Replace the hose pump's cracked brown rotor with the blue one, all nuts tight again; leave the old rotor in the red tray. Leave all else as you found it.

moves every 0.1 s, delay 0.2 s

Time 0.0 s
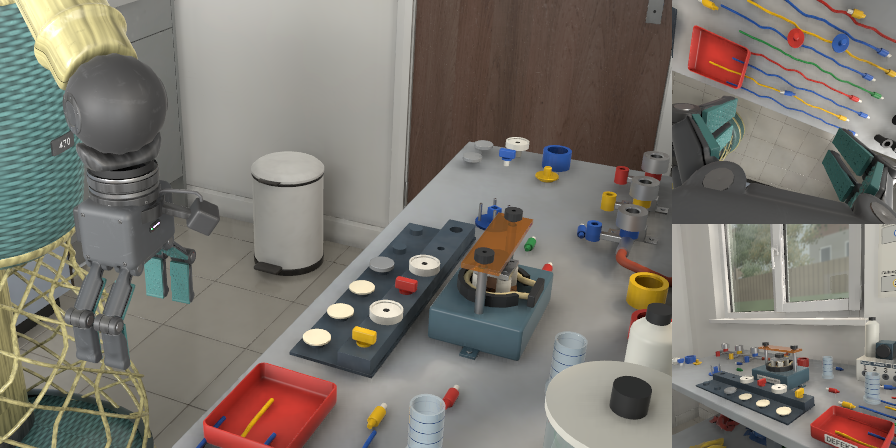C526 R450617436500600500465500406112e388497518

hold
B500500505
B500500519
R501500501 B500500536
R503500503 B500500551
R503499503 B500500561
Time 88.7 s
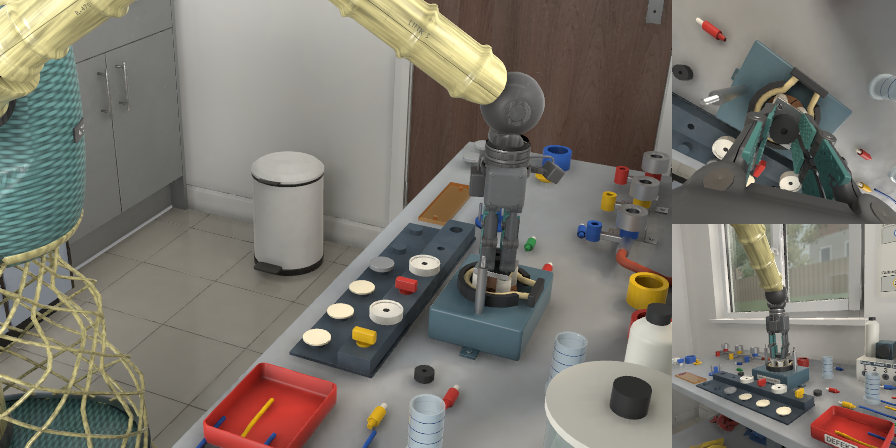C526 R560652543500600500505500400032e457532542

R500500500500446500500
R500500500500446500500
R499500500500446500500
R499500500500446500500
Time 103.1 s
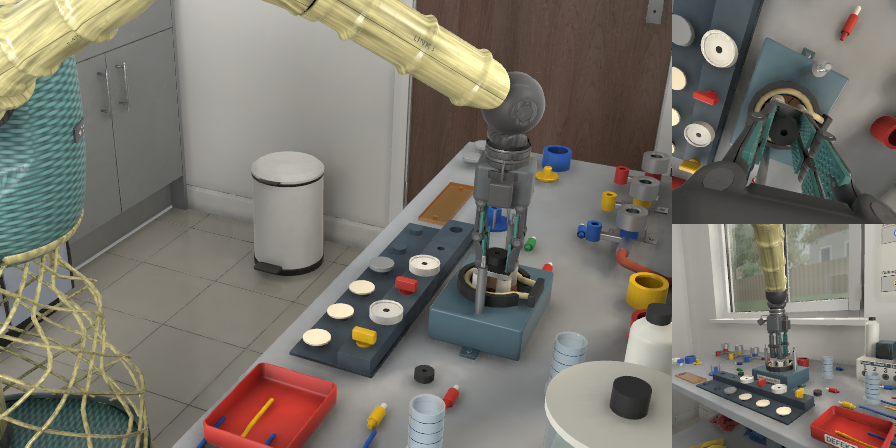C526 R560652543500600500598500478032e455538524

R499499500500445500500e498517476
R499499500500446500500
R499499500500455500500
R499499500500468500500
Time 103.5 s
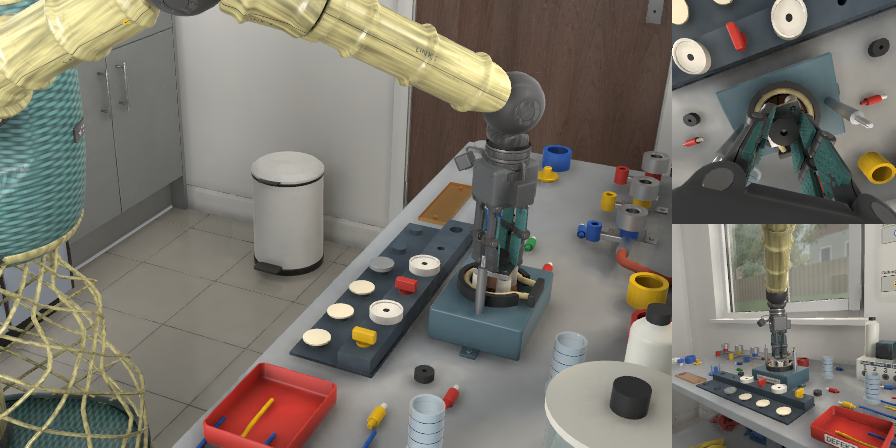C526 R560652543500600500582500557032e454544514

R499499501500483500500
R499499501500494500500
hold
hold
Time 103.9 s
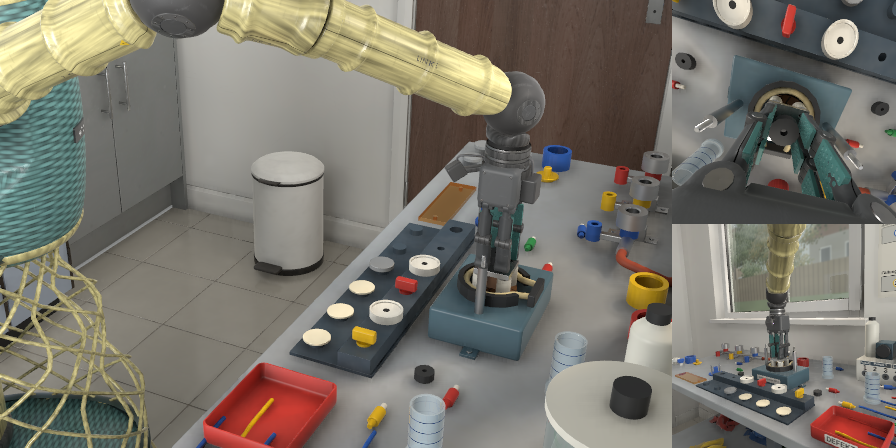C526 R560652543500600500545500590032e454548509

R499499500500513500512
R499499500500527500500
R499499501500540500500e501489512
R500500502500550500500
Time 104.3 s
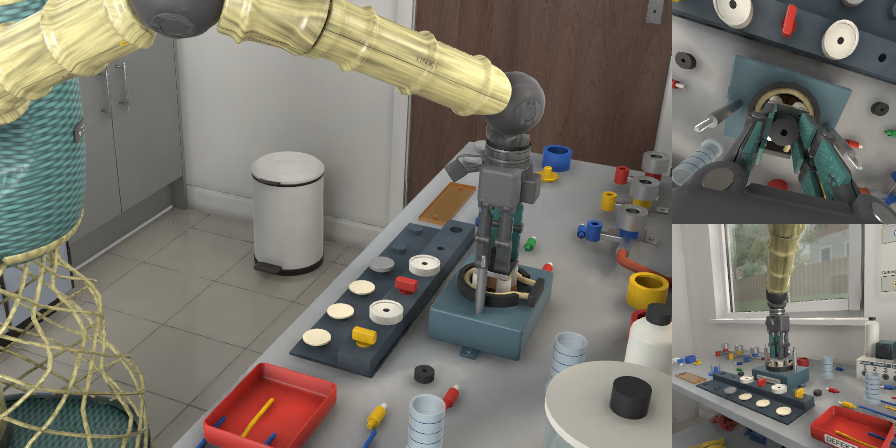C526 R560652543500600500555500584043e454547511

R500500501500555500500
R500500500500555500500
R500499500500555500500
R499499500500555500500e502487524
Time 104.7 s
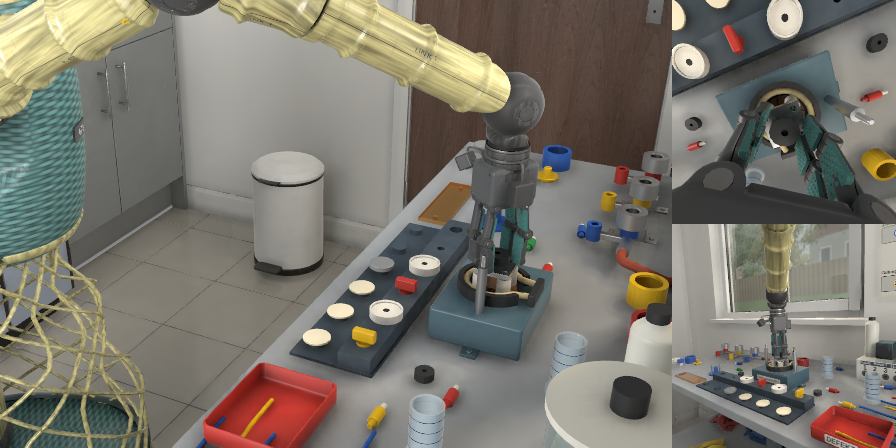C526 R560652543500600500597500525044e455540519

R500499501499555500500
R500499501500555500500
R500499501500555500500
R499500500500555500500
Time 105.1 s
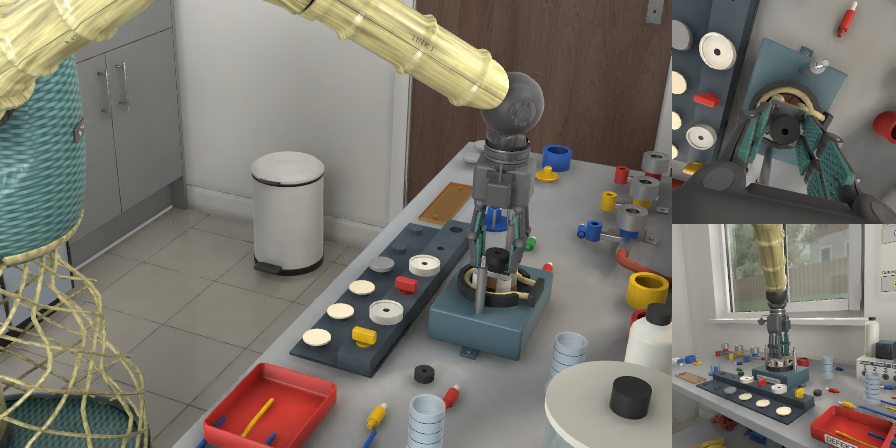C526 R560652543500600500584500445044e456535530

R500499500500555500500
R500499500500555500500
R500500500500555500500e504496529
R500500501500555500500
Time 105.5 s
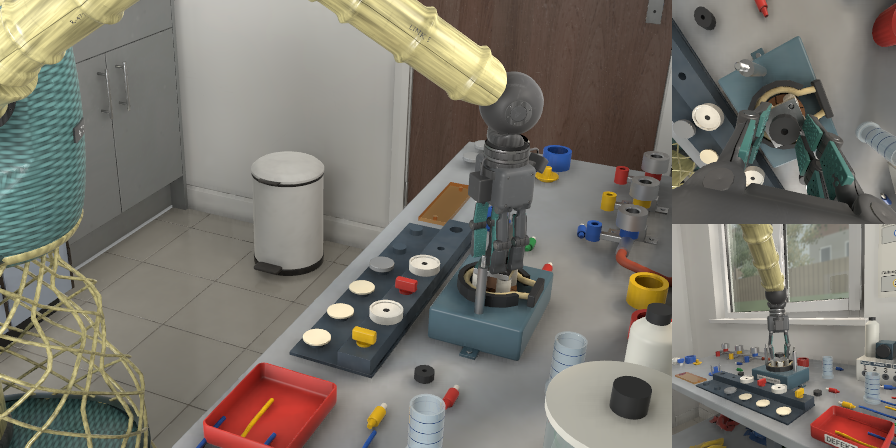C526 R560652543500600500516500401044e457531544

R500500500500554500500
R500500501500555500500
R499500501500555500500
R499500500500555500500
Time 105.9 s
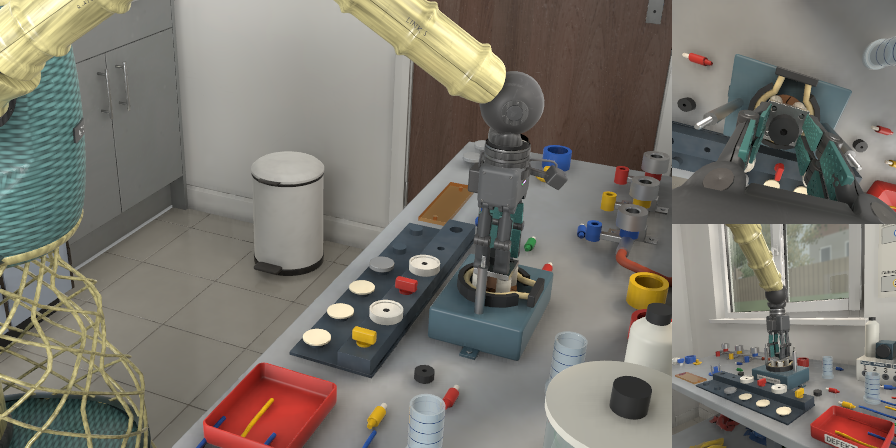C526 R560652542500600500438500421044e459530557

R500500500500555500500
R500500500500555500500
R500499501500554500500
R499499501500555500500
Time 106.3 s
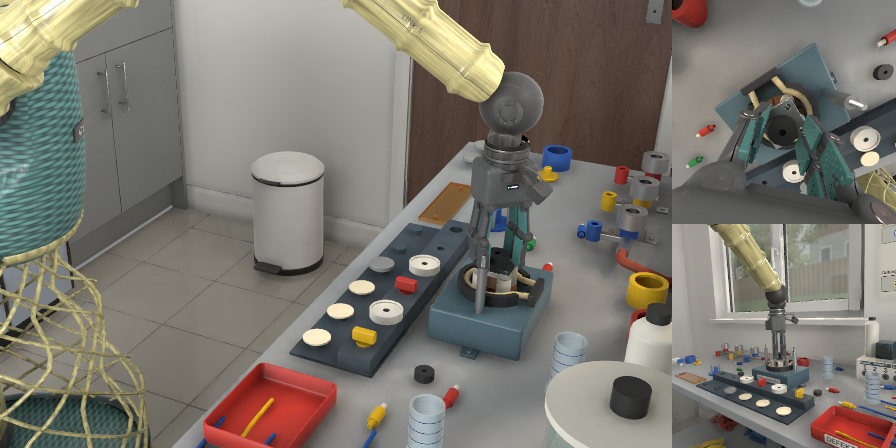C526 R559652542500600500401500483044e460532568

R499500500500555500500
R500501500500555500500
R500500500500555500500
R500500500500554500500
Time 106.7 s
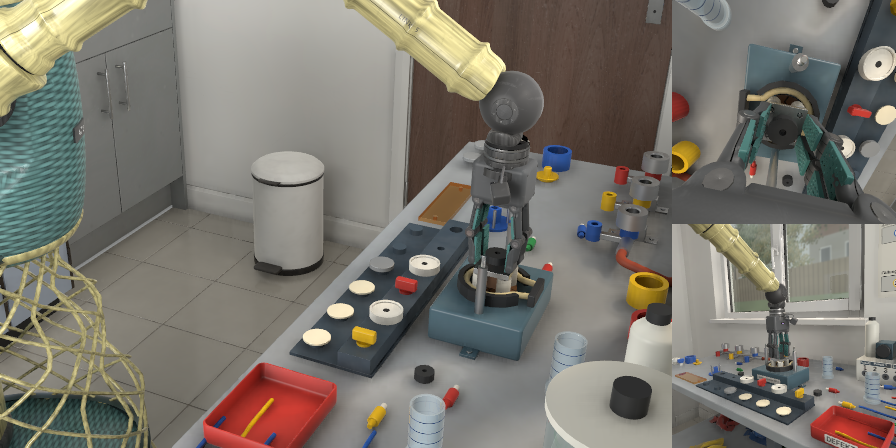C526 R559652542500600500427500568044e462537584

R500500500500544500500
R500500500500530500481
R499500500500505500500
R499499500499481500500
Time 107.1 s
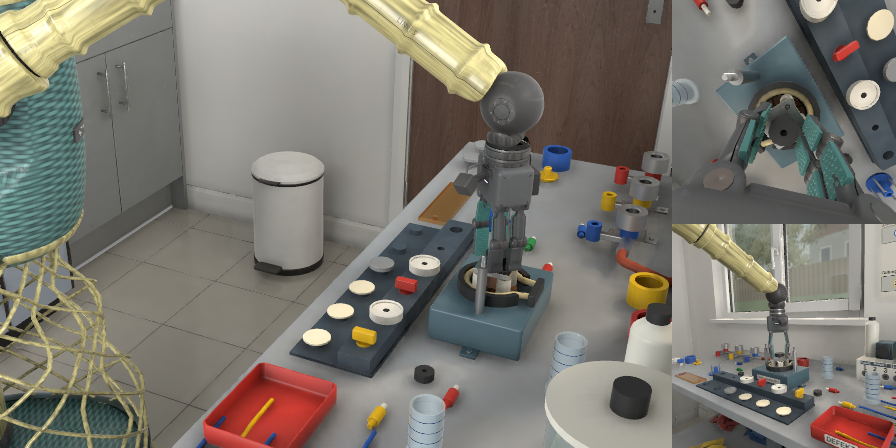C526 R560652542500600500484500599044e464541592

R500499500500462500500
R500499500500450500500
R500499500499445500500
R499499500500445500500
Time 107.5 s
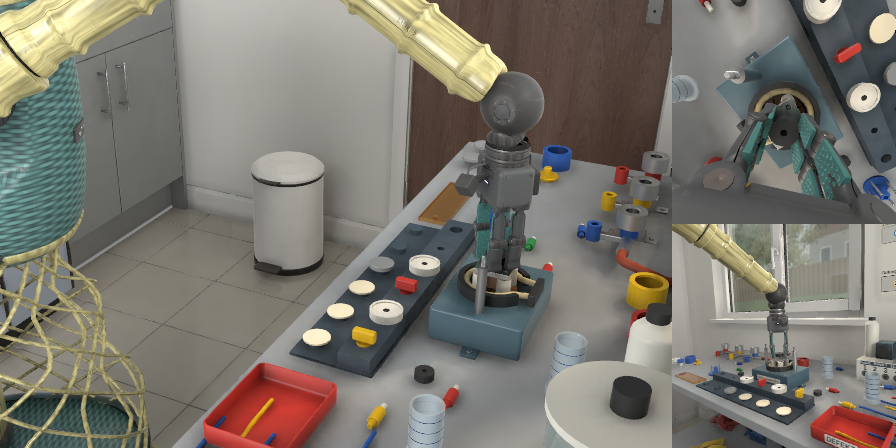C526 R560652542500600500457500590032e463538587

R499499500500445500504
R499499500500445500500
R499499501500444500500
R499499501500445500500
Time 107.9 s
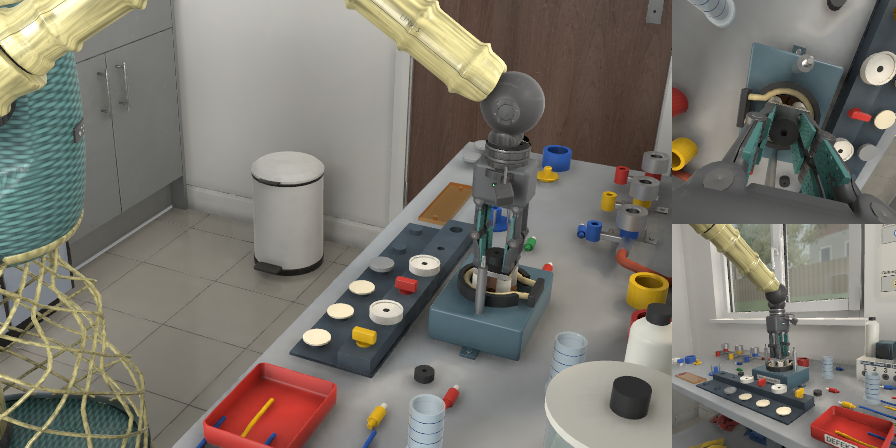C526 R560652542500600499404500529032e461533574

R499499501500445500500
R499499501500445500500
R499499501500445501500
R499499500500445501500
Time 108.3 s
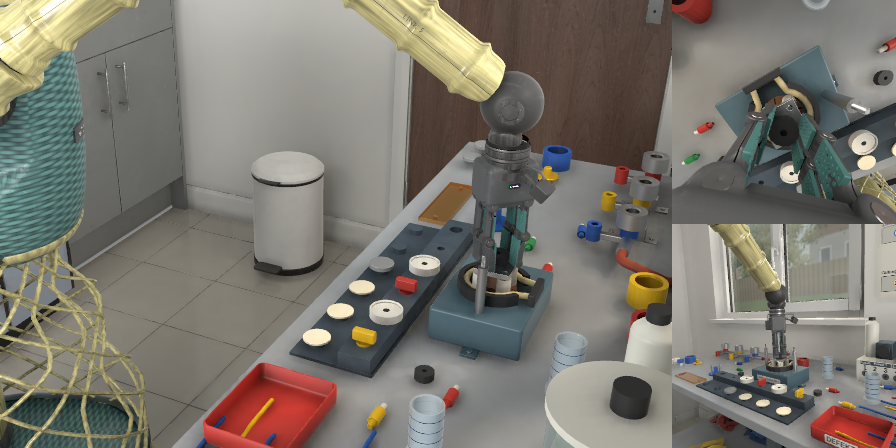C526 R560652543500600499414500449032e459530561

R498499500500444501500
R498499500500445501500
R498499500500445501500
R498499500500445501500
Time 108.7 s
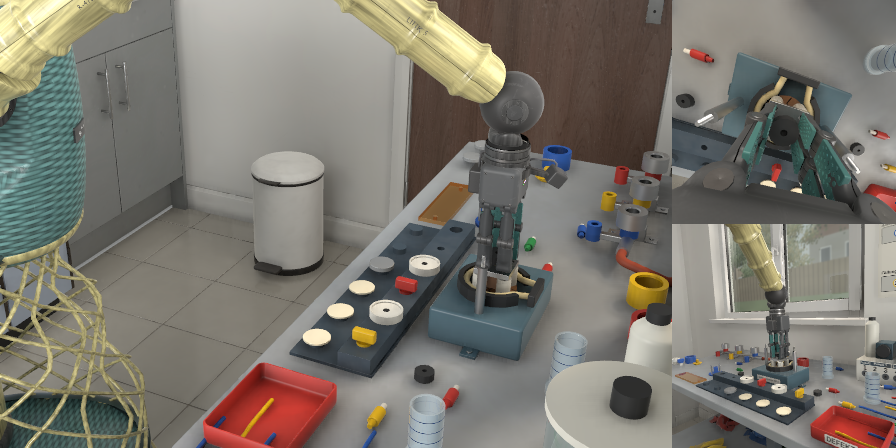C526 R560652543500600500480500402032e457531547

R498500500500445501500
R499500500500445501500
R499500500499445500500
R499500500499444500500e497512469
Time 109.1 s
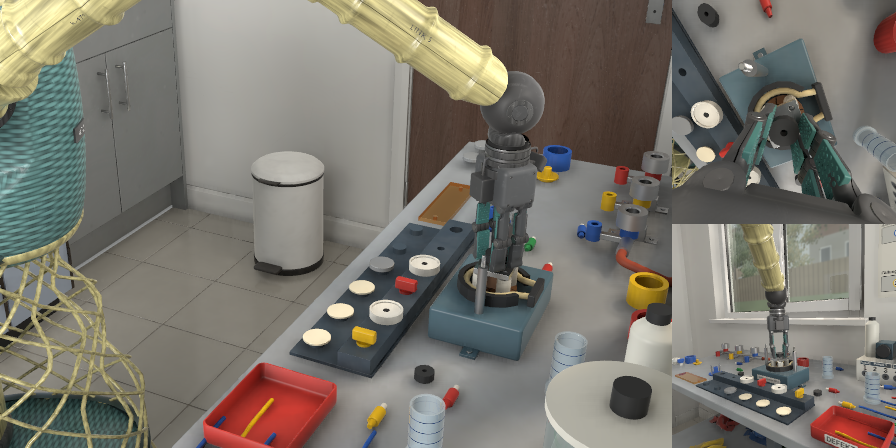C526 R560652543500600500558500419032e456534533

R499500500500445500500
R499500500500445500500
R499500500500445500500
R499500500500445500500
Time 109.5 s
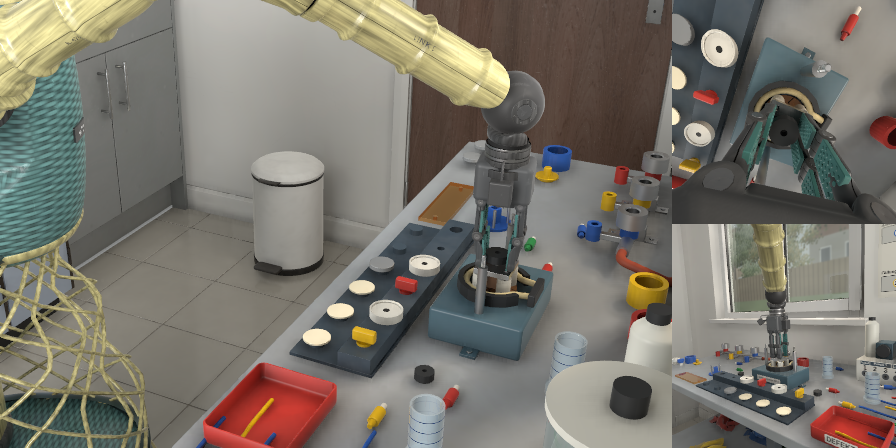C526 R560652543500600500597500478032e455538524

R499500500500445500500
R499500500500446500500
R499500500500455500500
R499500500500467500500e500512487
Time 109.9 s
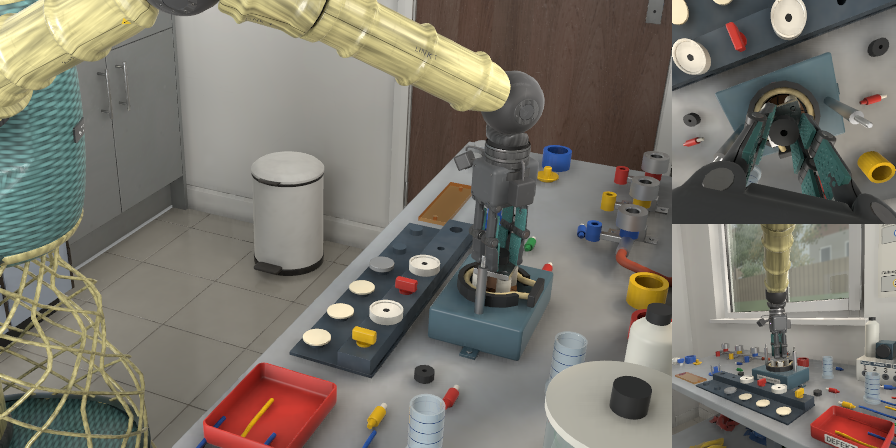C526 R560652543500600500576500565032e454545512

R499500500500482500500
hold
hold
R500500500500513500512
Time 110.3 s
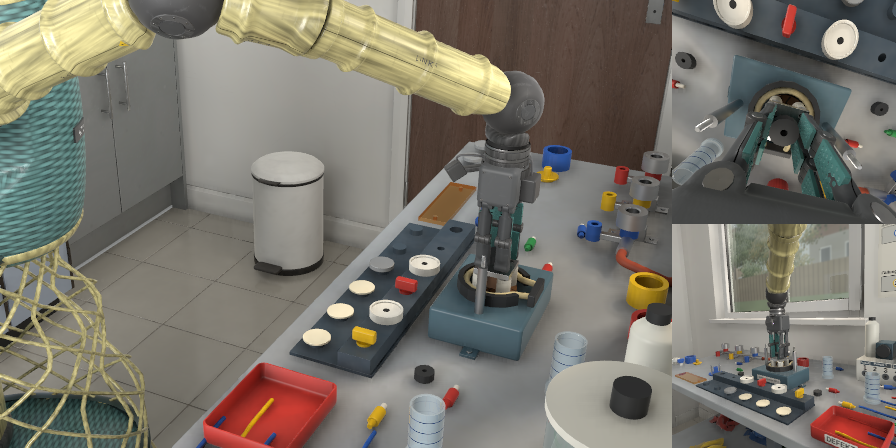C526 R560652543500600500544500590032e454548508

R500500500500527500500
R499500500500540500500
R499499501500550500500
R500499502500555500500e502486520
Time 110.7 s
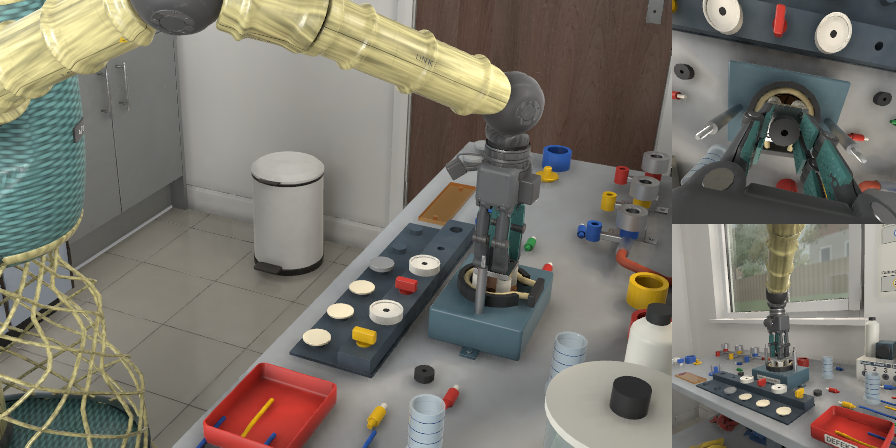C526 R560652543500600500566500575044e454545512

R500499501500556500500
R500499500500555500500
R500499500500555500500
R500499501500555500500
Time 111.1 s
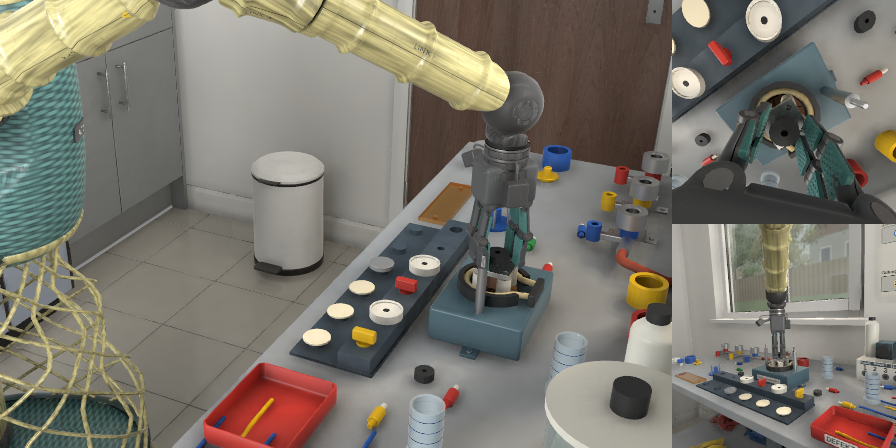C526 R560652543500600500600500504044e455539521

R500499501500555500500
R500499500500555500500
R500499500500555500500
R500499500500555500500
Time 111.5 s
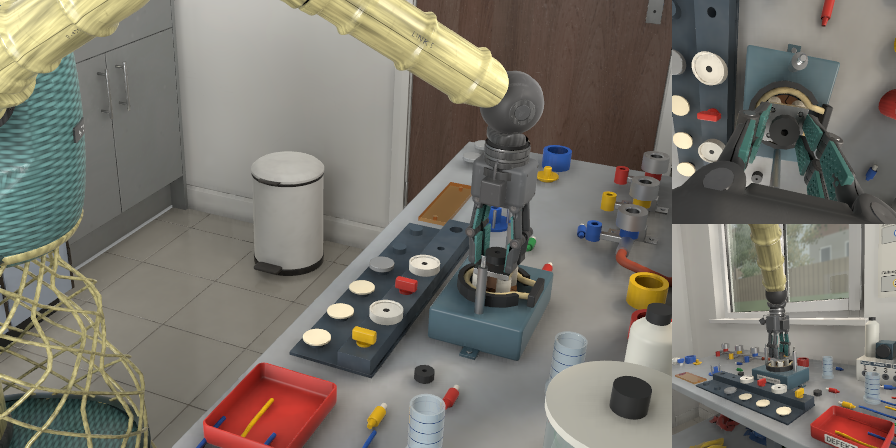C526 R560652543500600500571500429044e456534533

R499499501500555500500e503493529
R500499501500556500500
R500500500500555500500
R500500500500555500500
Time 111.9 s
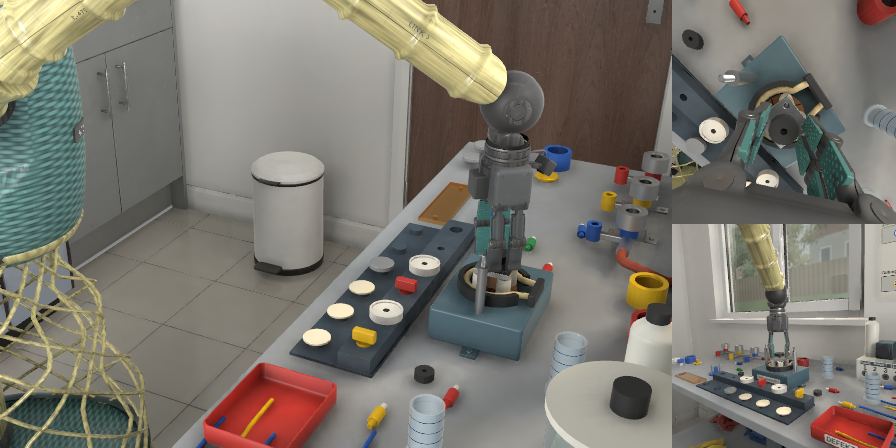C526 R560652543500600500506500400044e457531543

R499499501500555500500
R499499501500555500500
R500500500500555500500
R500500500500554500500
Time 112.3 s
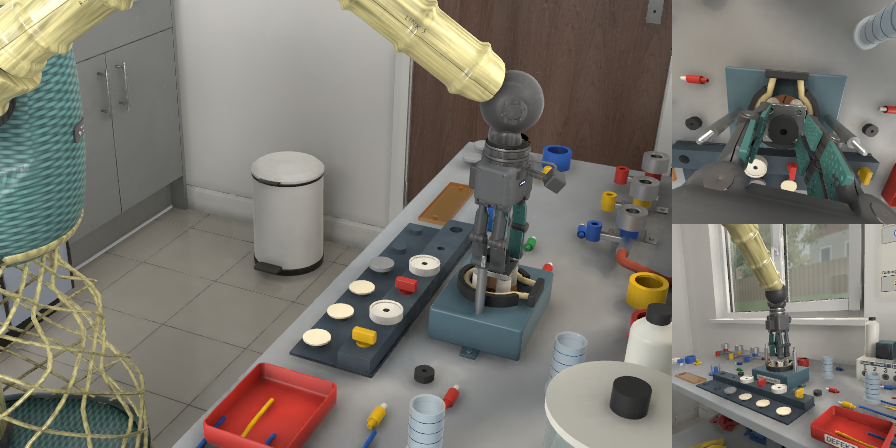C526 R560651543500600500423500437044e459530561

R500500500500555500500
R500499500500555500500
R500499501500555500500
R500500500500555500500
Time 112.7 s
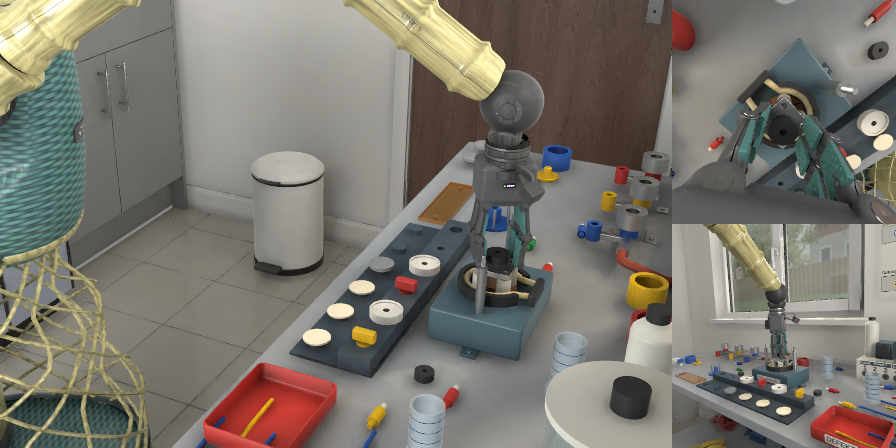C526 R560652542500600500400500503044e460532572

R500500500500555500500
R499500500500555500500
R499500500500553500500
R500500501500544500500
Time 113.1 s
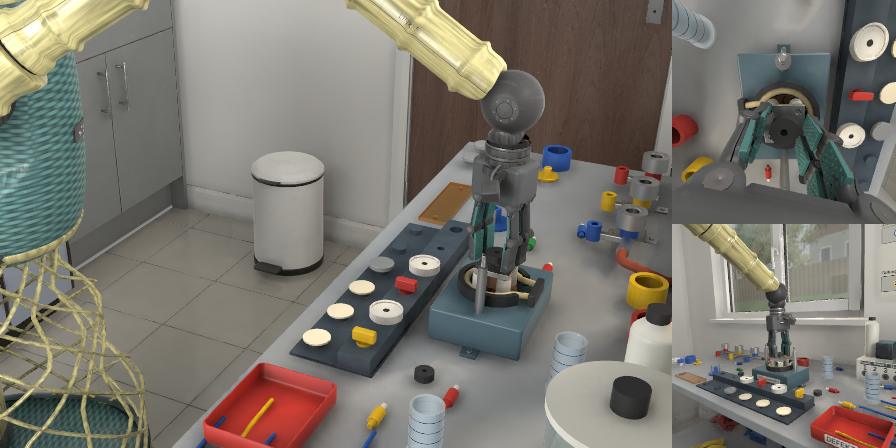C526 R560651542500600500435500576044e462537585

R500499500500530500481
R499500500500505500500
R500500500500481500500
R500499500499462500500
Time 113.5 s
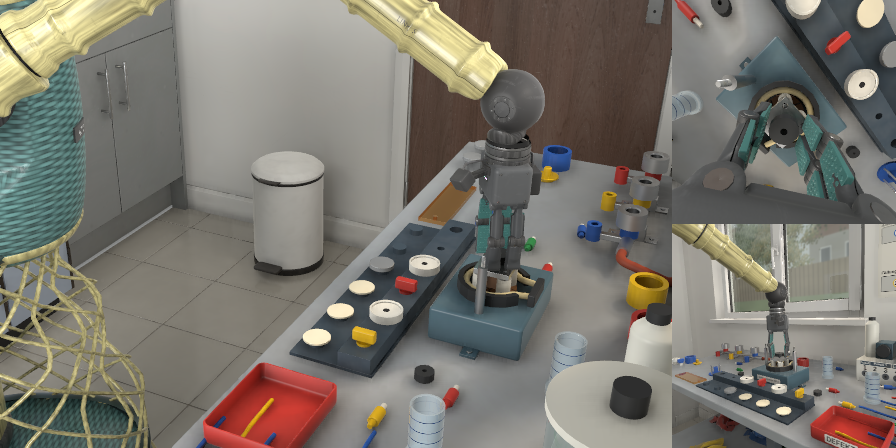C526 R560651542500600500494500600044e464541593

R500499500499450500500
R500499500500445500500
R500499500500445500500
R500499500500445500500
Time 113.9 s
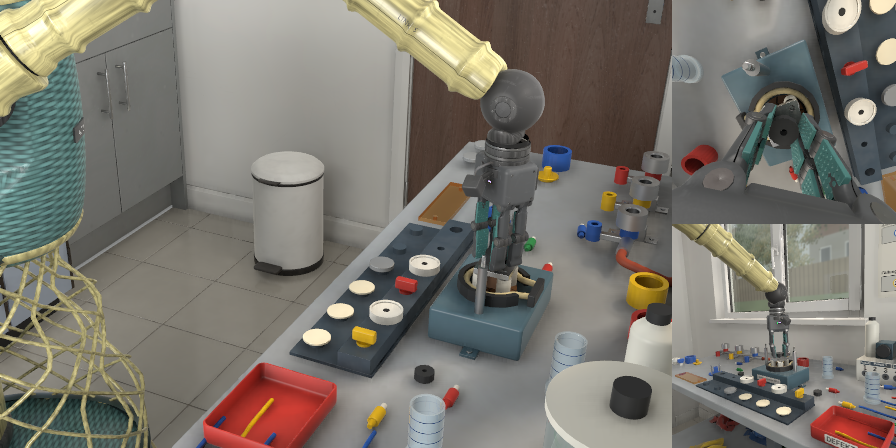C526 R560651542499600500439500580032e462536584

R500499501500445500500
R499499501500445500500
R499499501501445500500
R499499501501445500500
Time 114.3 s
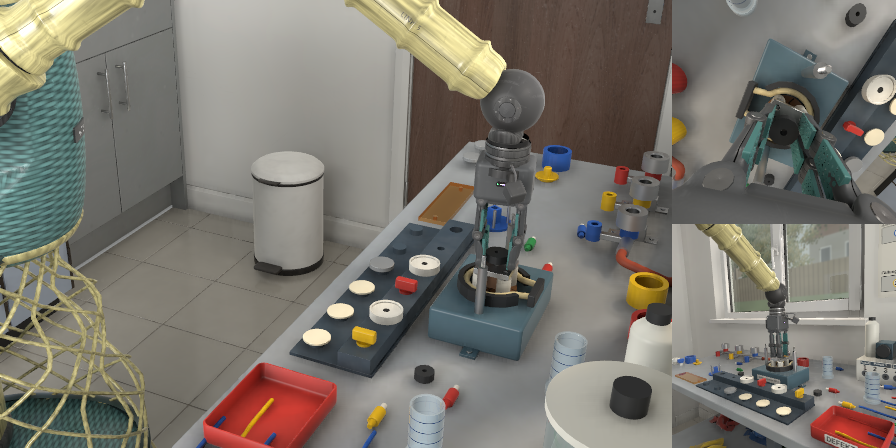C526 R560651542500600499400500509032e460532571

R499498501500445501500
R499498501500445501500
R499498501500445501500
R498498501500445501500
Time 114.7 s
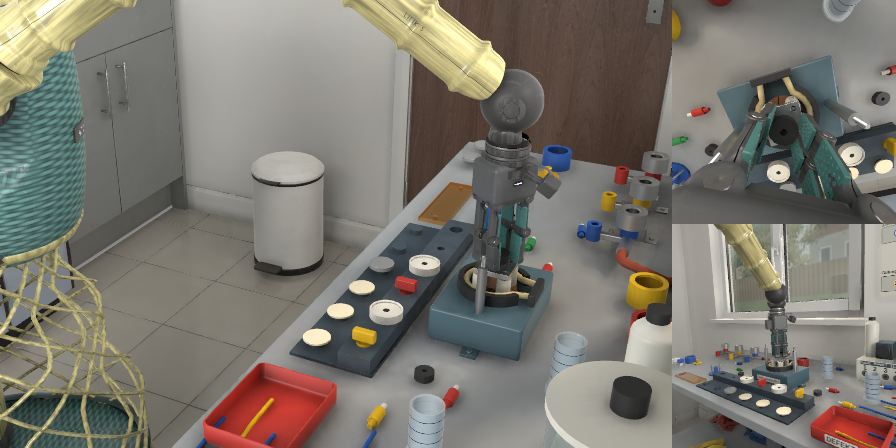C526 R560651542500600499419500441032e459530561

R498498501500445501500
R498498501500445501500
R498498501500444501500
R498498500499445501500
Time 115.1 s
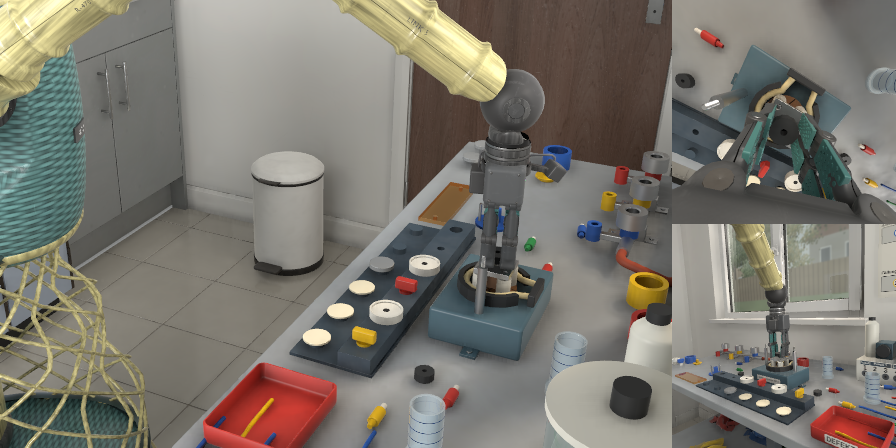C526 R560651543500600500499500400032e457531543

R498498500499445500500e496509467
R498498500500445500500
R499498500500445500500
R499498500499445500500
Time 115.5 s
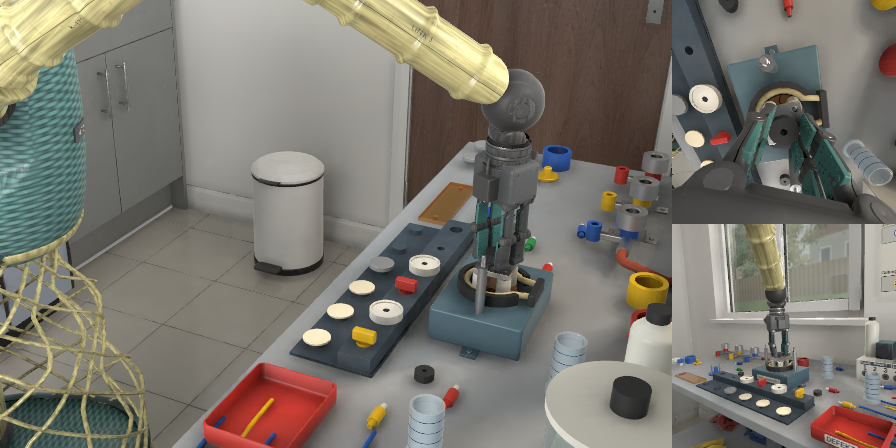C526 R560651543500600500566500425032e456534533

R499498500500445500500
R499498500500445500500
R499498500500444500500
R499498500500445500500
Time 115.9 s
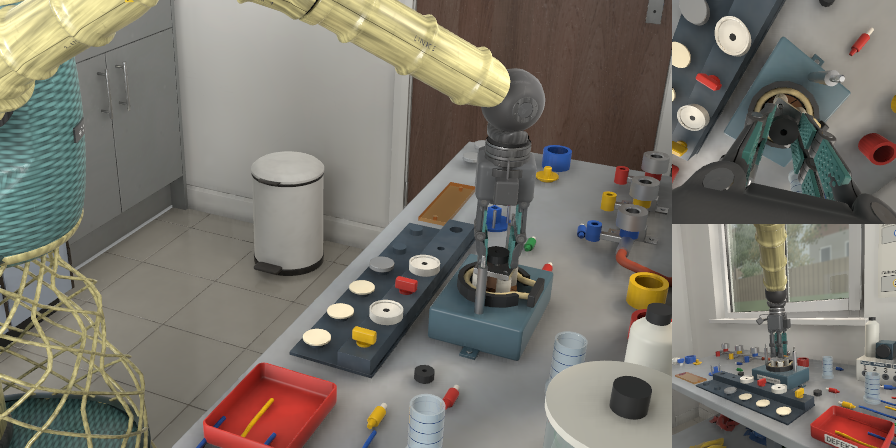C526 R560651543500600500600500508032e454540518

R500500501500447500500e499517479
R500500501500456500500
R499500500500467500500
R499500501500482500500
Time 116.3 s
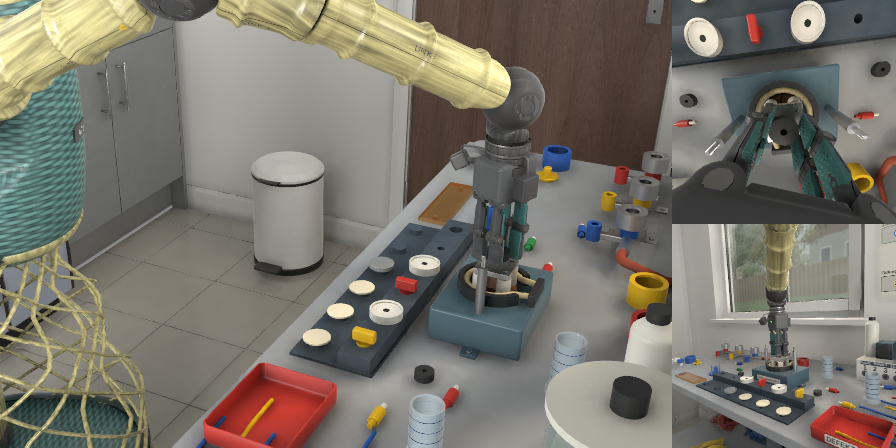C526 R560650543500600500564500577032e453547510

hold
hold
hold
R500495500
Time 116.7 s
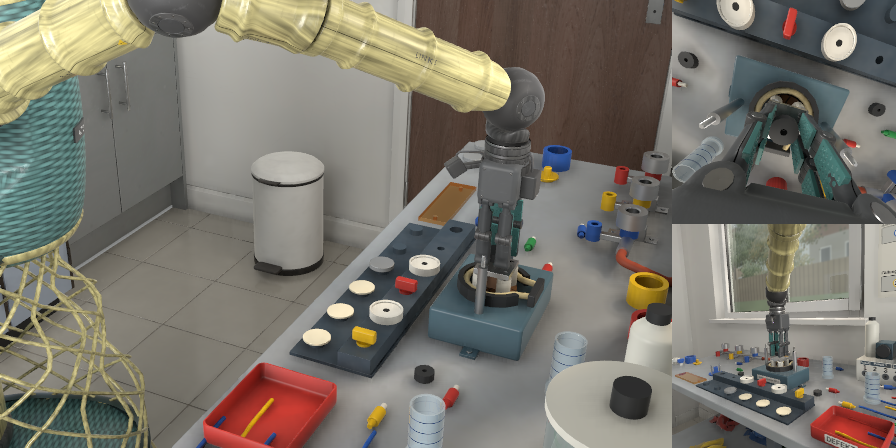C526 R560650543500600500545500589032e453548509

R501490499499501500500
R506488495499508500500
R512490489500515500500
R522497479500518500500
R529504471500518500500
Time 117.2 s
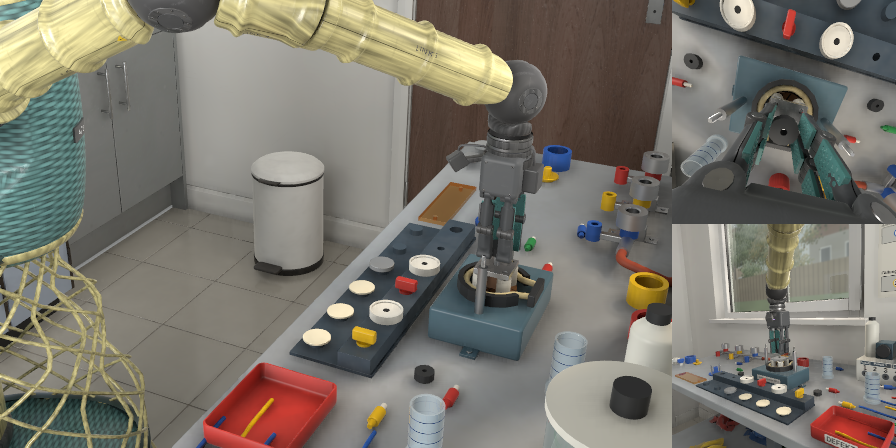C526 R562647541500600500552500585032e454547510

R533510468500519500500
R533515468499519499500
R530523471499518499500
R525531476499518499500
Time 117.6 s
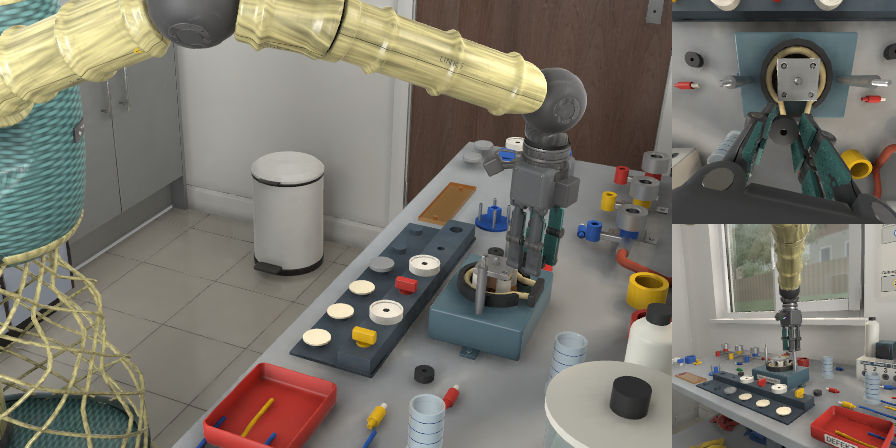C526 R574649529499600500574501568032e462557515

R519539481499519499500
R513542488499518499500e513535505
R506537494500515499500e510528501
R502531497500511499500
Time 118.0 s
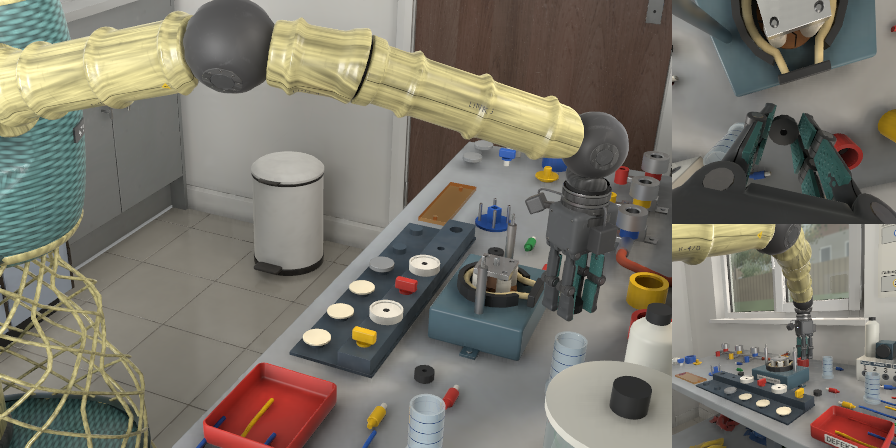C526 R584663519499600500589501545032e469573519

R500520499
R500513501
R500508501
R499506500
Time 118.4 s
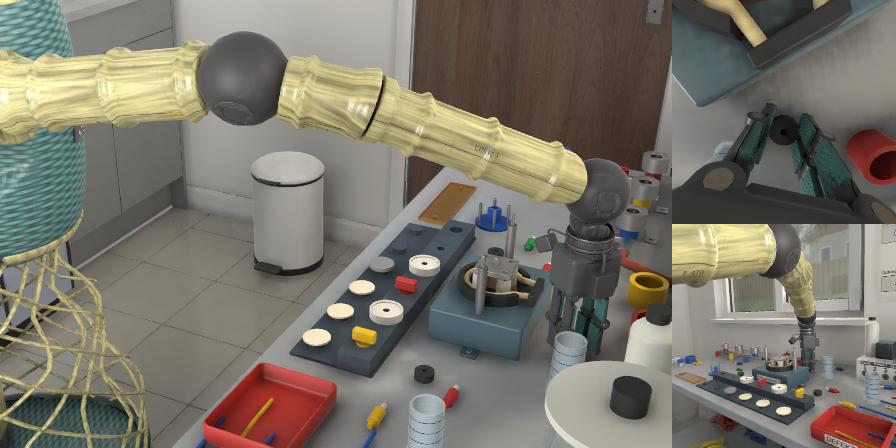C526 R585674518500600500594500533032e471579519

R499503500
hold
hold
R500500500
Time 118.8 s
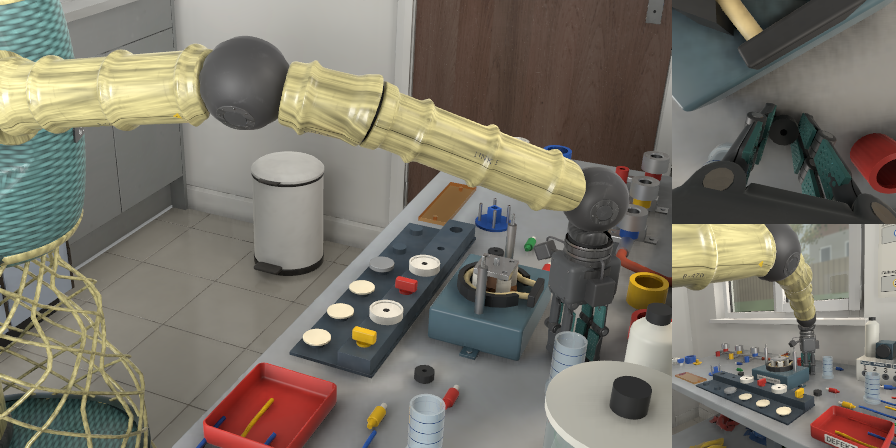C526 R585677518500600500594500533032e471580519

hold
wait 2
R500500501500500500512
hold
hold
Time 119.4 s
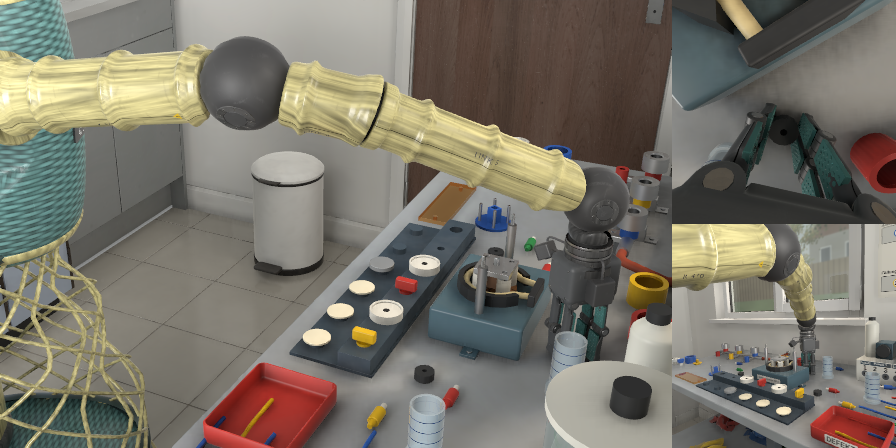C526 R585677518500600500594500533032e471580520

hold
R499496500
R499491500
R499486501500503500500
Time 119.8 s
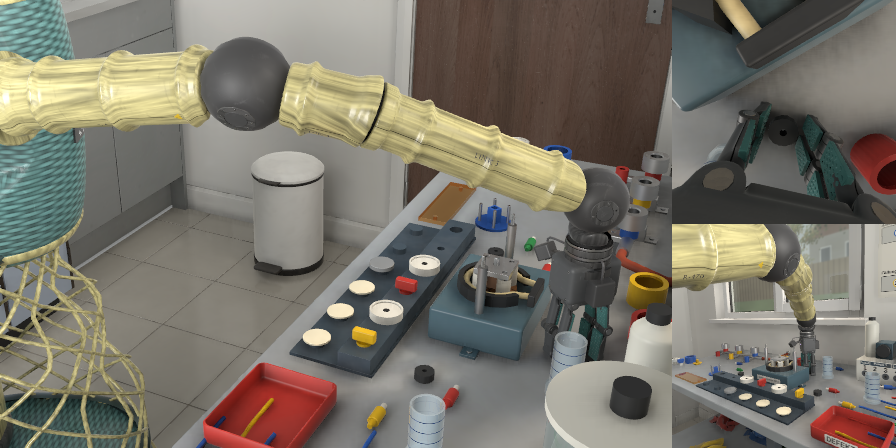C526 R585677518500600500594500533044e471580520

R499486501500511500500
R500487501500517500500
R501485501500519500500
R500483500500519500500
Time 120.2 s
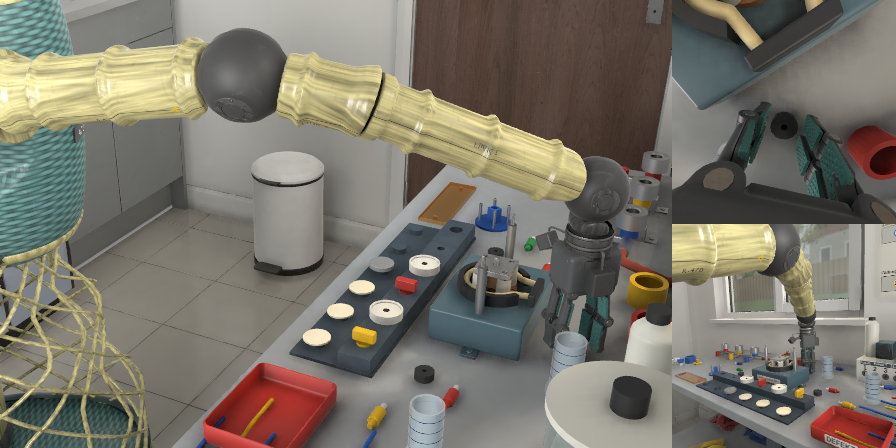C526 R585672518500600500596500526044e471577520

R499482501500519500500
R499480501500519500500
R499479502500519500500
R498480503500518500500
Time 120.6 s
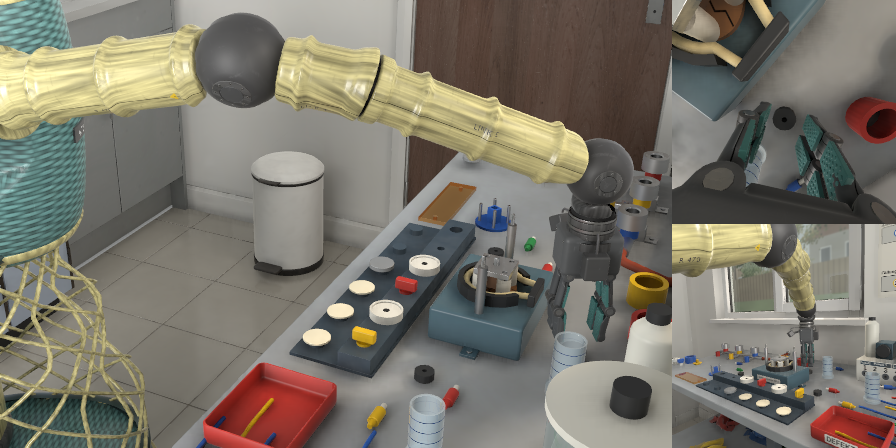C526 R585665518500600500600500494044e470571521

R497480503500518500500
R496481504500519500500
R494482506500519500500
R492484508500519501524
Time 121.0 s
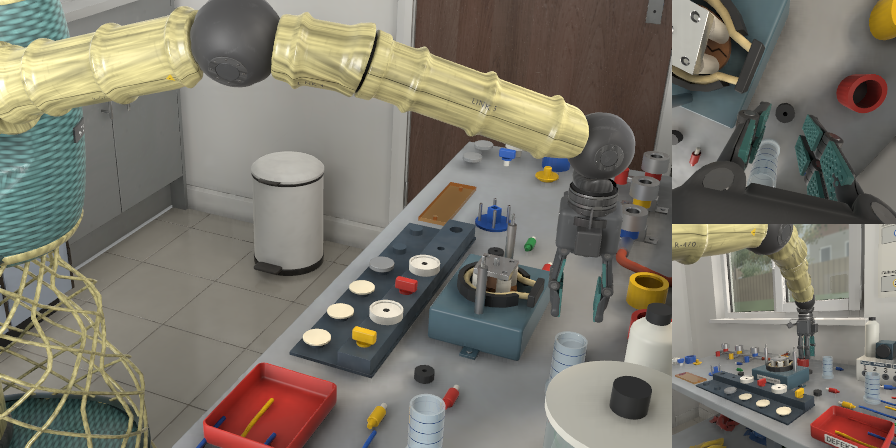C526 R584656519500600500594500467044e468564523

R490485510500519501500
R489488511500519500500e492480501
R488491513500519500500e491481500
R487494513500519500500e492481503
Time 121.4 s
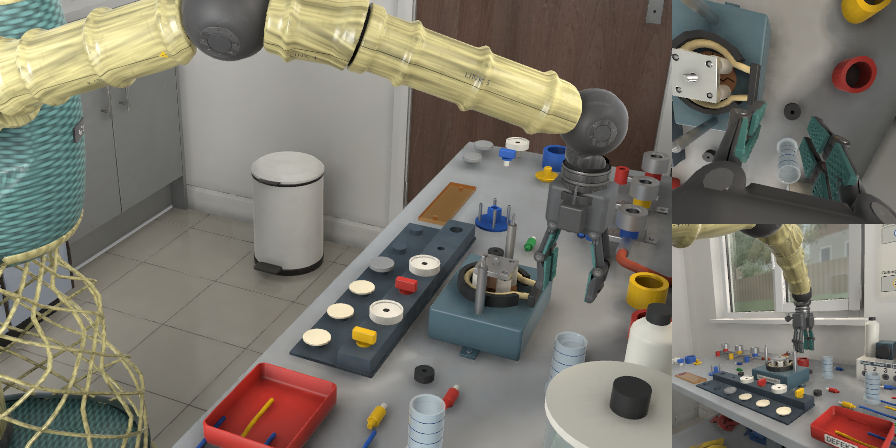C526 R581650522500600500583500444067e466558524

R487496514500518500500
R486496515500518500500
R485497514500519500500
R485497514501519500500
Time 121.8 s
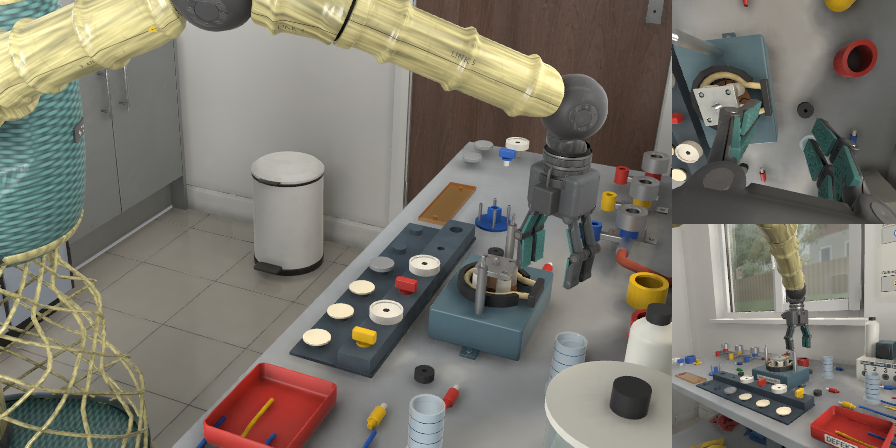C526 R575648528500600499561499421068e462547526

R485498514501519501500
R486498514500519500500
R487498513500518500500
R487498513500518500500
